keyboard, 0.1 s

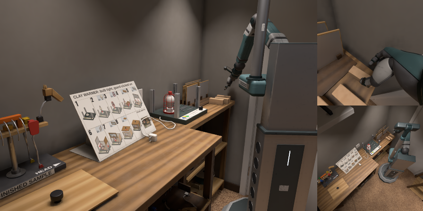R 549 368 1864, -40 91 7, 39 10 91, 34, tips 15 13 124, 15 80 125, 7 44 74. Base. Camera 471, 0 27 96, 100 0 0

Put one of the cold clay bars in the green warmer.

> a1 f8 w1 x3 thumb 0 3 0 index 0 -3 0
